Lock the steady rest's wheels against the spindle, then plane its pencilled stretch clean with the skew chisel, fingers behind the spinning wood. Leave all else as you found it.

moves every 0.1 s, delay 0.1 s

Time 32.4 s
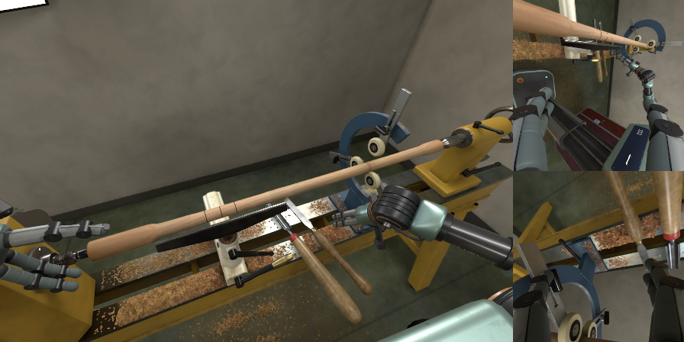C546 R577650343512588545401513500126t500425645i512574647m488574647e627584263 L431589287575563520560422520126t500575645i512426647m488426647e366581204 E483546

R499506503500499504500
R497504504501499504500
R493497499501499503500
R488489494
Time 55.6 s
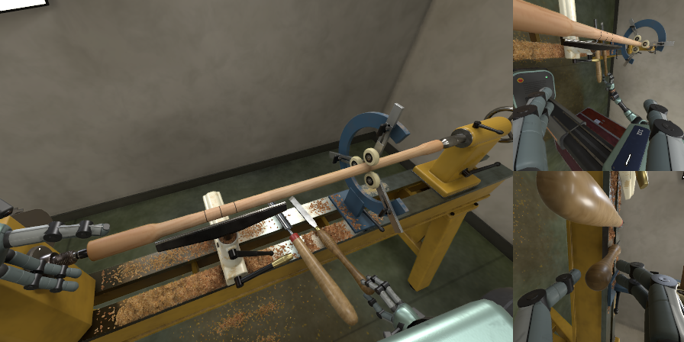C546 R581685305455539580481408534050t500466646i512533646m488533647e616594218 L431589287575563520560422520126t500575645i512426647m488426647e366581205 E483546

hold
hold
hold
hold
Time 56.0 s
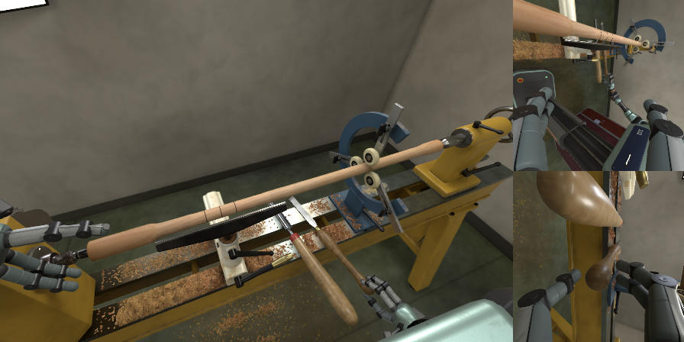C546 R581685305455539580481408534050t500466646i512533646m488533647e616594218 L431589287575563520560422520126t500575645i512426647m488426647e366581205 E483546

hold
hold
hold
hold
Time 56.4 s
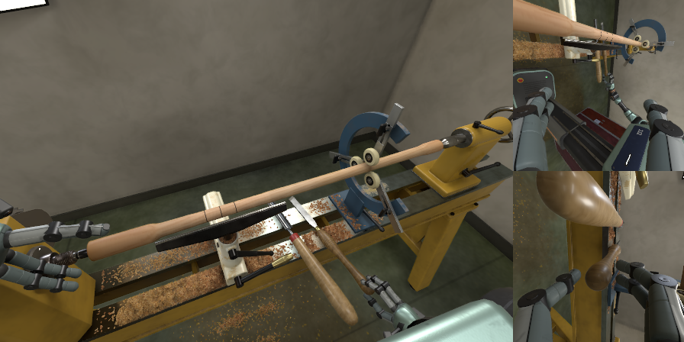C546 R581685305455539580481408534050t500466646i512533646m488533647e616594218 L431589287575563520560422520126t500575645i512426647m488426647e366581205 E483546

hold
hold
hold
hold
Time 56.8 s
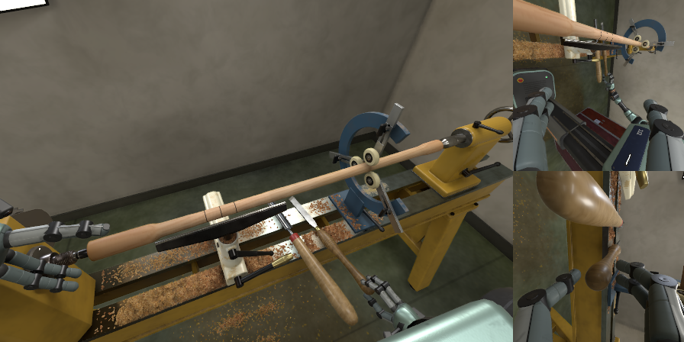C546 R581685305455539580481408534050t500466646i512533646m488533647e616594218 L431589287575563520560422520126t500575645i512426647m488426647e366581205 E483546

hold
hold
hold
hold
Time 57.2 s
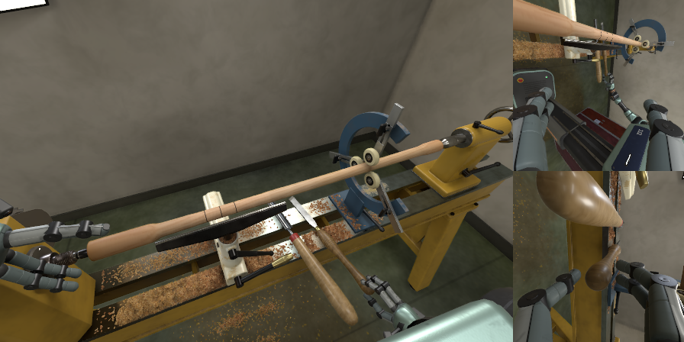C546 R581685305455539580481408534050t500466646i512533646m488533647e616594218 L431589287575563520560422520126t500575645i512426647m488426647e366581205 E483546

hold
hold
hold
hold
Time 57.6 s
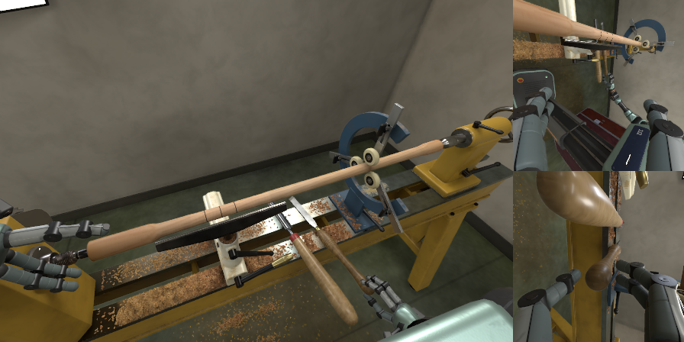C546 R581685305455539580481408534050t500466646i512533646m488533647e616594218 L431589287575563520560422520126t500575645i512426647m488426647e366581205 E483546

hold
hold
hold
hold
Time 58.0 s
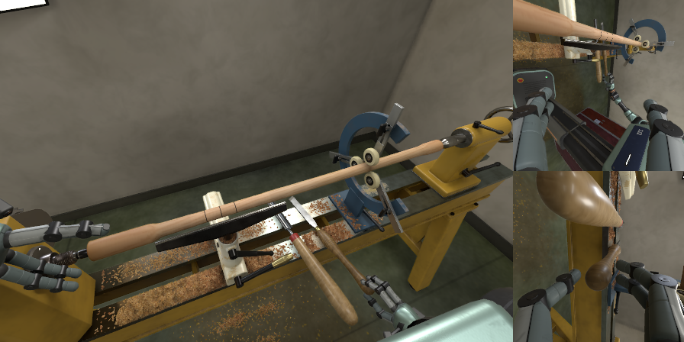C546 R581685305455539580481408534050t500466646i512533646m488533647e616594218 L431589287575563520560422520126t500575645i512426647m488426647e366581205 E483546

hold
hold
hold
hold
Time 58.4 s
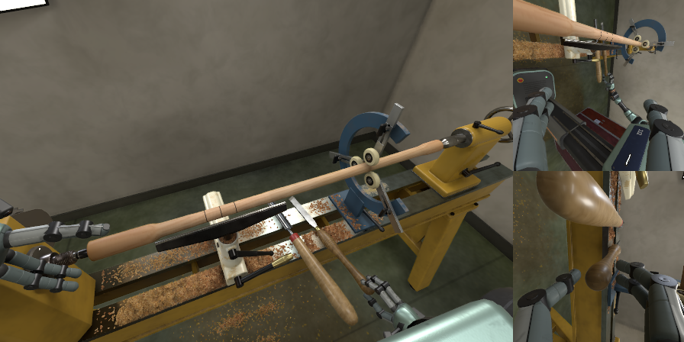C546 R581685305455539580481408534050t500466646i512533646m488533647e616594218 L431589287575563520560422520126t500575645i512426647m488426647e366581205 E483546

hold
hold
hold
hold
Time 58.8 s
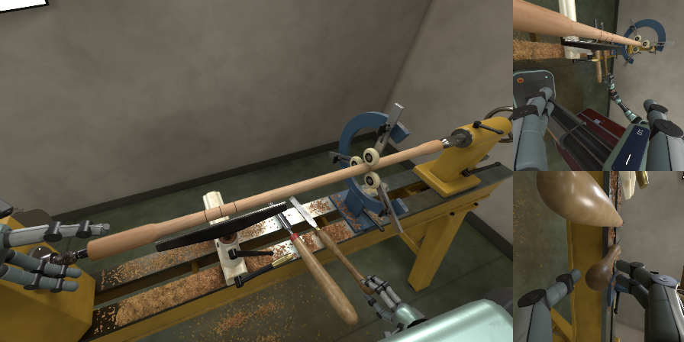C546 R581685305455539580481408534050t500466646i512533646m488533647e616594218 L431589287575563520560422520126t500575645i512426647m488426647e366581205 E483546

hold
hold
hold
hold
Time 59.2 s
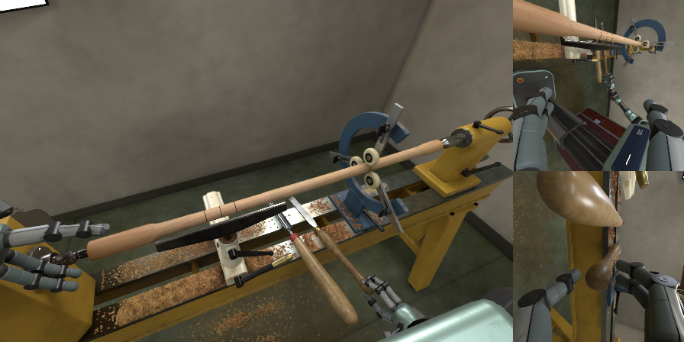C546 R581685305455539580481408534050t500466646i512533646m488533647e616594218 L431589287575563520560422520126t500575645i512426647m488426647e366581205 E483546

hold
hold
hold
hold
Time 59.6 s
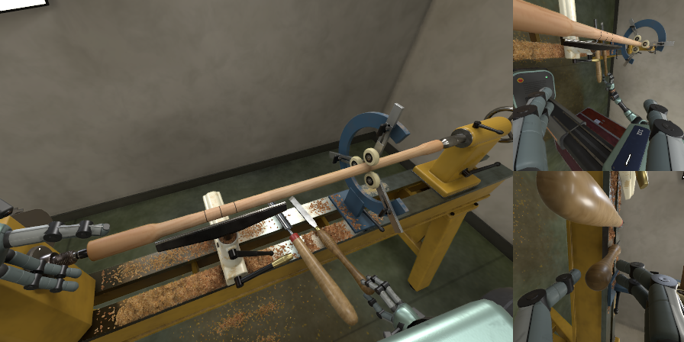C546 R581685305455539580481408534050t500466646i512533646m488533647e616594218 L431589287575563520560422520126t500575645i512426647m488426647e366581205 E483546

hold
hold
hold
hold
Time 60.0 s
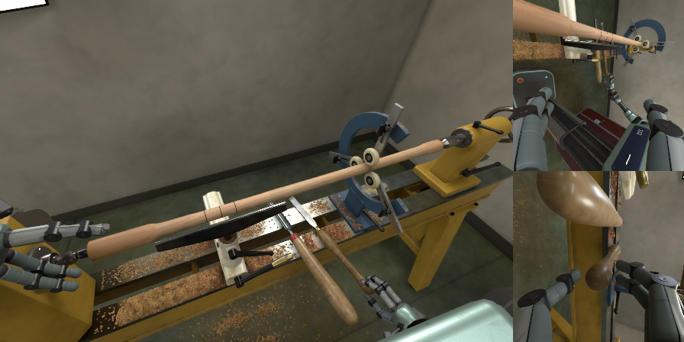C546 R581685305455539580481408534050t500466646i512533646m488533647e616594218 L431589287575563520560422520126t500575645i512426647m488426647e366581205 E483546

hold
hold
hold
hold
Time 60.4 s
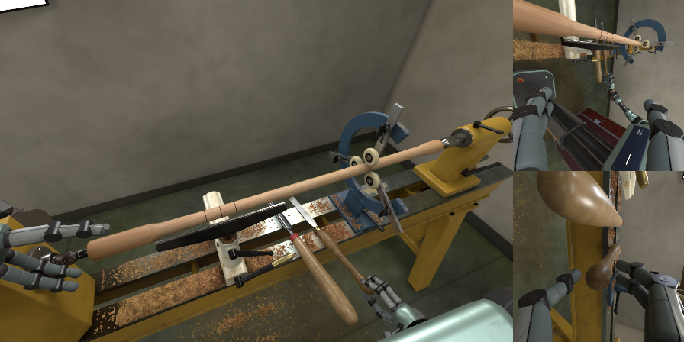C546 R581685305455539580481408534050t500466646i512533646m488533647e616594218 L431589287575563520560422520126t500575645i512426647m488426647e366581205 E483546

R499500502504501502500
R497502506506503503500
R493503511507503503500
R491502516506502503500
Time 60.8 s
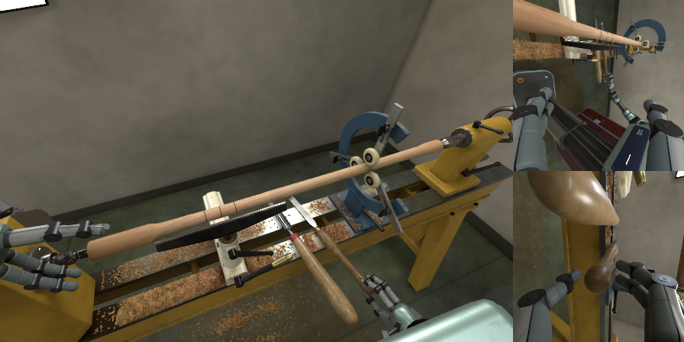C546 R581685307456533583484406529050t500466646i512533646m488533647e613597217 L431589287575563520560423520126t500575645i512426647m488426647e366581205 E483546

R490502520
R489502521501501501500
R490502520
R491502517
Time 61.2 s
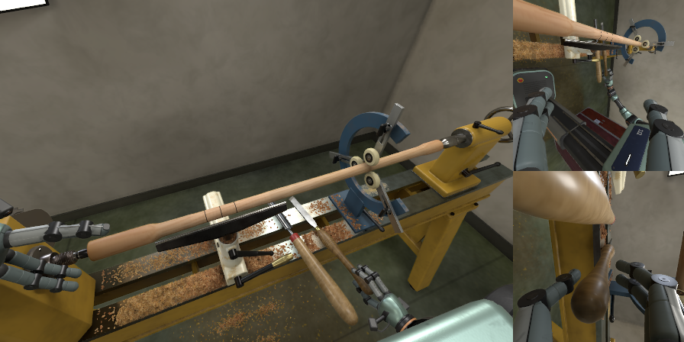C546 R576686315457528585487404525050t500466646i512533646m488533647e608604219 L431589287575563520560422520126t500575645i512426647m488426647e366581205 E483546

R495501510
hold
R501499499
Rt500504500i500496500m500495500
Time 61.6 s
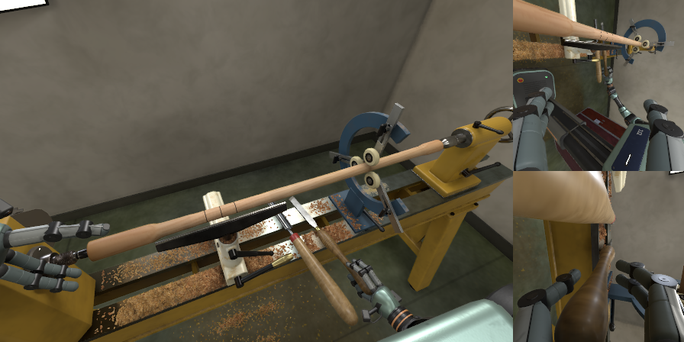C546 R574687319457528585487404525050t500466646i512533646m488533647e606607221 L431589287575563520560422520126t500575645i512426647m488426647e366581205 E483546

Rt500512500i500488500m500487500
Rt500512500
Rt500512500i500488500m500487500
Rt500505500i500494500m500494499
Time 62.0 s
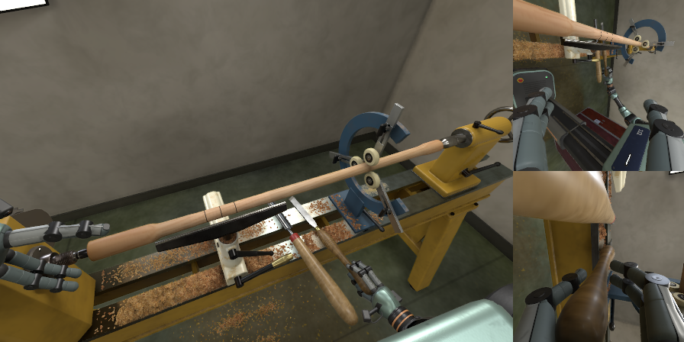C546 R574687319457528585487404525027t500477646i512522647m488521647e606607221 L431589287575563520560422520126t500575645i512426647m488426647e366581205 E483546

Rt500505500i500495500m500494499
Rt500501500i500499500m500498500
Rt500510496i500493497m500491497
Rt500519491i500486494m500483493
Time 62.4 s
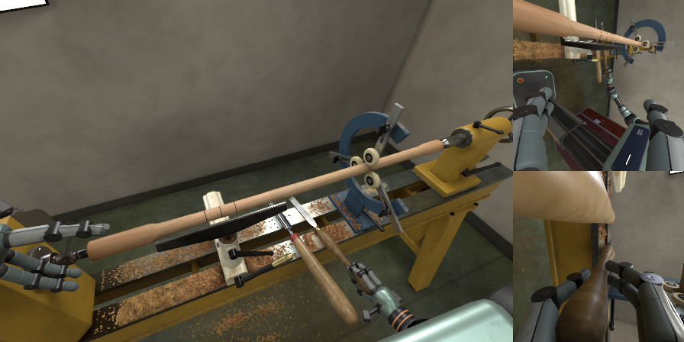C546 R575686319457528585487404525020t500481646i512518647m488518647e606607221 L431589287575563520560422520126t500575645i512426647m488426647e366581205 E483546

Rt500524488i500482493m500479491
Ri500487495
Rm500479491
Rt500520491i500490496m500481492
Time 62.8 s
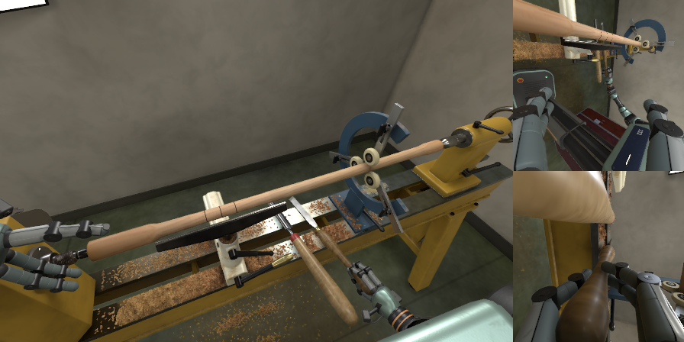C546 R574686319457528586487404525014t500484644i512512644m488517646e606607221 L431589287575563520560422520126t500575645i512426647m488426647e366581205 E483546

Rt500514494i500494498m500485494
hold
hold
Ri500494498
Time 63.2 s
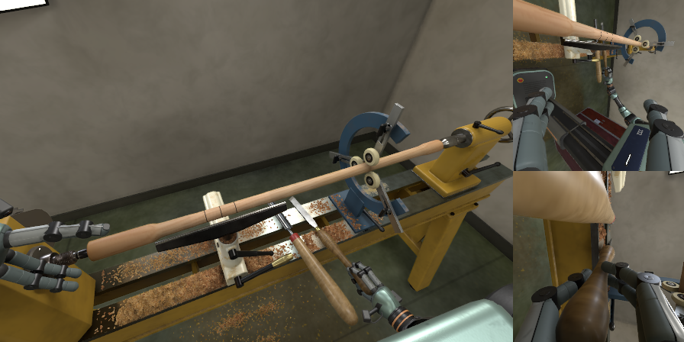C546 R574687319457528586487404525014t500483644i512512644m488517646e606607221 L431589287575563520560422520126t500575645i512426647m488426647e366581205 E483546

hold
hold
hold
hold
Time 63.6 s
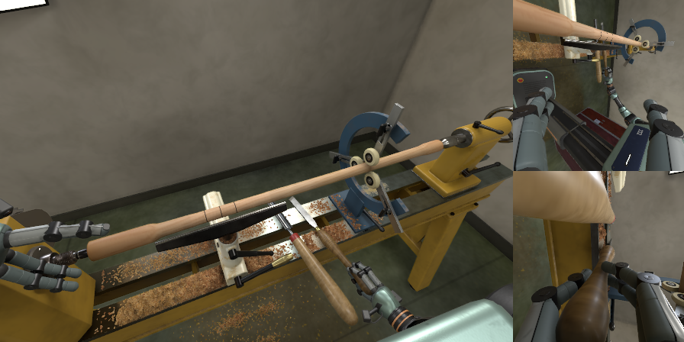C546 R574687319457528586487404525014t500483644i512512644m488517646e606607221 L431589287575563520560422520126t500575645i512426647m488426647e366581205 E483546

hold
Rt500507498i500497499m500492498
Rt500500501i500499500m500499500
Rt500499500i500502500m500502500
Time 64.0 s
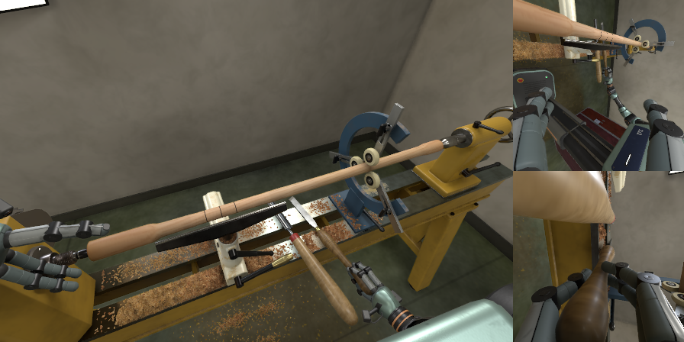C546 R574687319457528586487404525015t500483645i512512644m488517647e606607221 L431589287575563520560422520126t500575645i512426647m488426647e366581205 E483546

Rt500498499i500503500m500503500
Rt500497499i500504500m500504500
hold
Rt500498500
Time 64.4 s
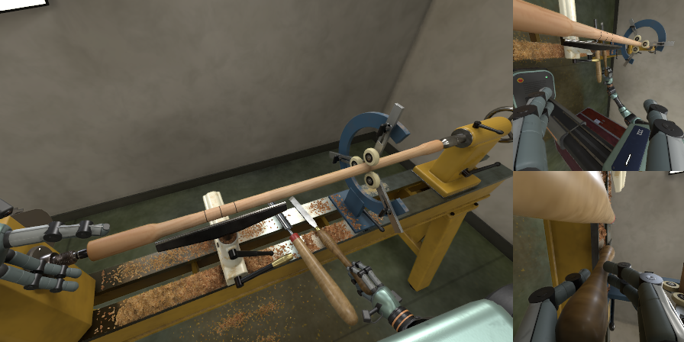C546 R574686319457528585487404525022t500479644i512516645m488521647e606607221 L431589287575563520560422520126t500575645i512426647m488426647e366581205 E483546

Ri500503500
Rt500499501i500504501m500501500
Rt500498501i500505502
Ri500504502
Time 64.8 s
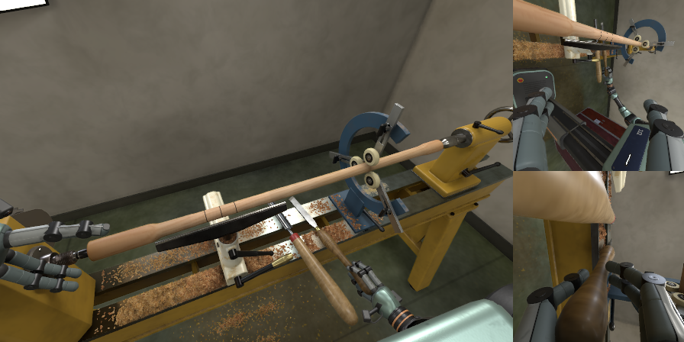C546 R574686319457528585487404525025t500478645i512519645m488522647e606607221 L431589287575563520560422520126t500575645i512426647m488426647e366581205 E483546

R501500500i500503501
Rt500499500i500502500
R502499500
R502499500
